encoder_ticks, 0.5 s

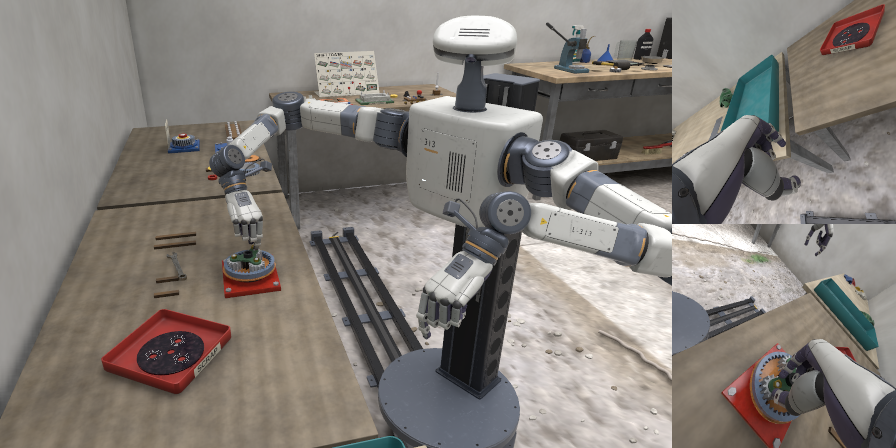R joints 101 74 -112 99 -55 60 113, 481 -333 87, 0 -1 -100, 20 98 -1, 8, tips 15 31 124, 15 64 126, 7 44 74, -10 40 65, -21 39 59. L joints 64 72 -55 126 64 -75 43, 494 276 163, 0 0 -100, -99 17 0, 32, tips 15 -14 124, 15 -79 126, 6 -43 74, -9 -40 66, -21 -39 60. Torso joints 613. Base. Camera 1109 682 705, -61 -67 -44, -74 67 -1
3199,2892,770,3174,1426,2725,3334,8,15,31,124,15,64,126,7,44,74,-10,40,65,-21,39,59,2772,2862,1420,3481,2781,1198,2532,32,15,-14,124,15,-79,126,6,-43,74,-9,-40,66,-21,-39,60,613,0,0,2048

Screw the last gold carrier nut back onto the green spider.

3156,2672,798,2967,1458,3144,2714,8,15,30,124,15,63,126,6,44,73,-10,40,66,-21,39,60,2773,2862,1421,3481,2784,1197,2531,32,15,-14,125,15,-79,126,6,-43,74,-10,-40,66,-21,-39,60,612,0,0,2048
